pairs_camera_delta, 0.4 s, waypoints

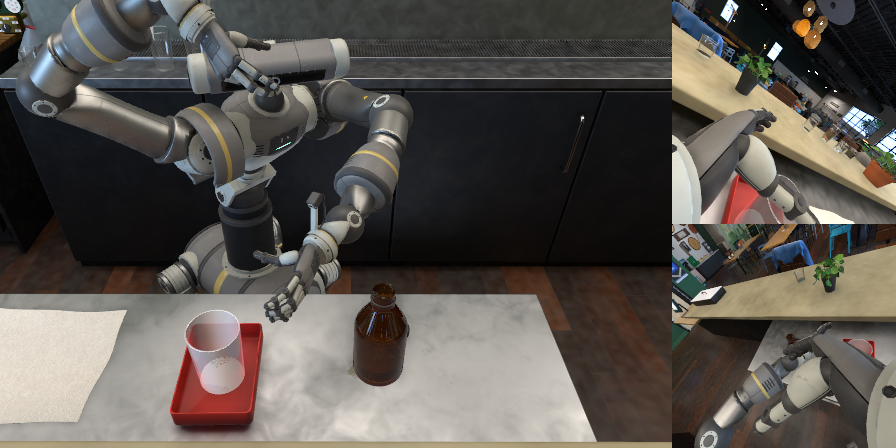R -114 -266 875, 79 16 59, 17 87 -47, 81, tips 13 -11 103, 20 89 104, 6 90 105, -9 34 56, -18 33 50. L -129 95 854, -96 27 -11, -25 -58 77, 81, tips 13 28 92, 18 -106 93, 3 -107 94, -11 -107 91, -25 -102 73. Camera 838, 0 -78 -62

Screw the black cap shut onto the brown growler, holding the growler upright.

R: position x=+55 y=+3 z=-18 rotation rx=+28.4 ry=+21.9 rz=-3.1 thumb thumb_x=+0 thumb_y=+0 thumb_z=+0 ring ring_x=+0 ring_y=+0 ring_z=+1 little little_x=+0 little_y=+0 little_z=+0 | L: position x=+0 y=-1 z=+0 thumb thumb_x=+0 thumb_y=+0 thumb_z=+0 index index_x=+0 index_y=-1 index_z=+0 middle middle_x=+0 middle_y=+1 middle_z=+1 ring ring_x=+0 ring_y=+0 ring_z=+0 little little_x=+0 little_y=+0 little_z=+0
